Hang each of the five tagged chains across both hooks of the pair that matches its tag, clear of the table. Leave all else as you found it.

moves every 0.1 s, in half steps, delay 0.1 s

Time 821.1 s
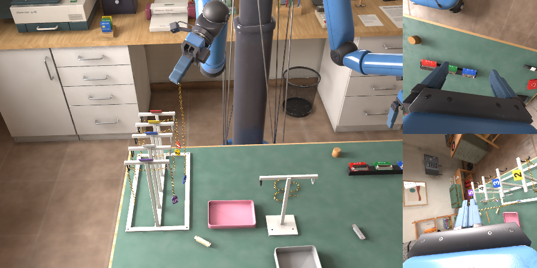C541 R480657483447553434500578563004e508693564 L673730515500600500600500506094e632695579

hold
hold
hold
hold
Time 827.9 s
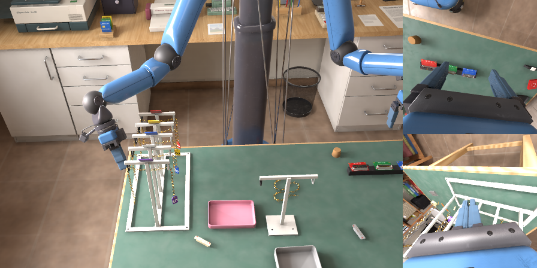C541 R434738480535581454499550587004e469685564 L673730515500600500600500506094e632695579

hold
R500500500500500500519
hold
hold
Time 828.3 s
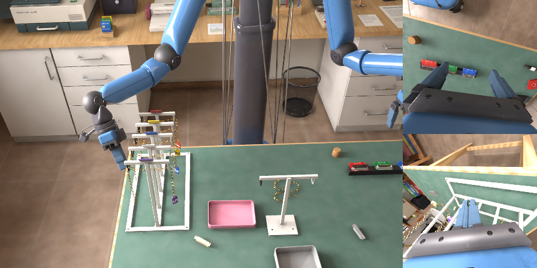C541 R434738480535581454499550587004e469685564 L673730515500600500600500506094e632695579

hold
hold
hold
hold
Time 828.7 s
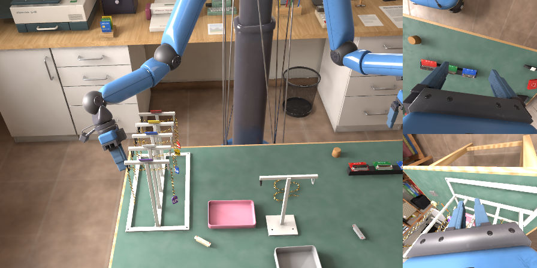C541 R434738480535581454499550587023e469685564 L673730515500600500600500506094e632695579

hold
hold
R482494503
R466488504
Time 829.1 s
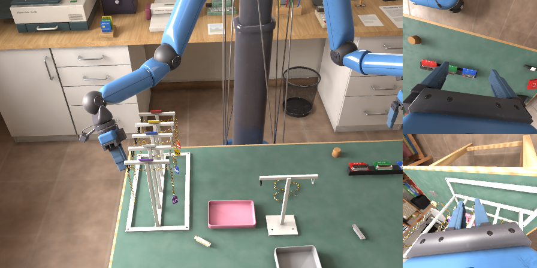C541 R431737480535581453499550587023e468684564 L673730515500600500600500506094e632695579

R456474501504502500500
R456460497510504501500
R473440482518510503500
R496424468524516505540
